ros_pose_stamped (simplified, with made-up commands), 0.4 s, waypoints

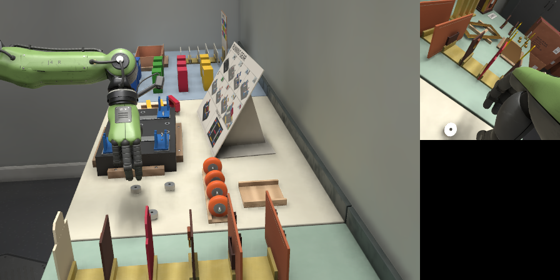R 434 -585 125, 0 2 -100, -33 -95 -2, 34, tips 15 22 124, 24 71 125, 6 71 125, -10 40 66. Base. Camera 213 -1455 566, 38 83 -39, 90 -43 -3
pose: {position: {x: 0.4337, y: -0.5847, z: 0.1251}, orientation: {x: -0.986, y: 0.165, z: 0.002, w: 0.010}}
gripper: {position: 0.0337}
thumb: {thumb_x: 0.0150, thumb_y: 0.0223, thumb_z: 0.1242}
index: {index_x: 0.0242, index_y: 0.0712, index_z: 0.1251}
middle: {middle_x: 0.0061, middle_y: 0.0708, middle_z: 0.1247}
ring: {ring_x: -0.0098, ring_y: 0.0404, ring_z: 0.0661}
base: {forward: 0.0000, left: 0.0000, turn_left: 0.000}

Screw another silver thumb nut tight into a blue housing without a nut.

pose: {position: {x: 0.4560, y: -0.5923, z: 0.0873}, orientation: {x: -0.995, y: -0.103, z: 0.008, w: -0.016}}
gripper: {position: 0.0336}
thumb: {thumb_x: 0.0145, thumb_y: 0.0225, thumb_z: 0.1238}
middle: {middle_x: 0.0063, middle_y: 0.0710, middle_z: 0.1248}
ring: {ring_x: -0.0098, ring_y: 0.0404, ring_z: 0.0656}
